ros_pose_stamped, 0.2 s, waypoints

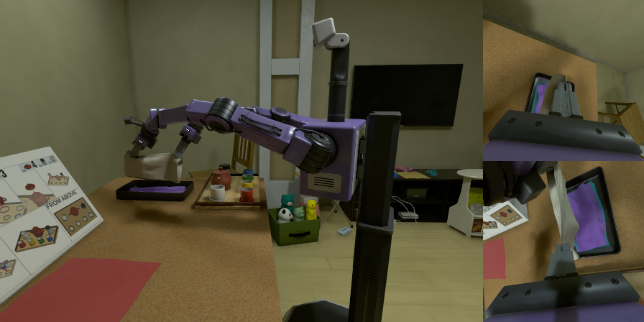R 632 211 192, 37 43 -82, 38 -88 -29, 2. L 805 285 195, 71 3 -70, 37 -87 34, 2. Base. Camera -132 1045 410, 47 -85 -22, -88 -48 -1
right_pose: {position: {x: 0.6319, y: 0.2114, z: 0.1916}, orientation: {x: -0.943, y: -0.153, z: -0.227, w: 0.190}}
right_gripper: {position: 0.0019}
left_pose: {position: {x: 0.8050, y: 0.2848, z: 0.1948}, orientation: {x: 0.890, y: 0.244, z: 0.377, w: 0.086}}
left_gripper: {position: 0.0019}
base: {forward: 0.0000, left: 0.0000, turn_left: 0.000}

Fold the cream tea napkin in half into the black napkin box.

right_pose: {position: {x: 0.6316, y: 0.2113, z: 0.1919}, orientation: {x: -0.943, y: -0.153, z: -0.227, w: 0.190}}
right_gripper: {position: 0.0027}
left_pose: {position: {x: 0.8055, y: 0.2849, z: 0.1947}, orientation: {x: 0.889, y: 0.243, z: 0.378, w: 0.086}}
left_gripper: {position: 0.0013}
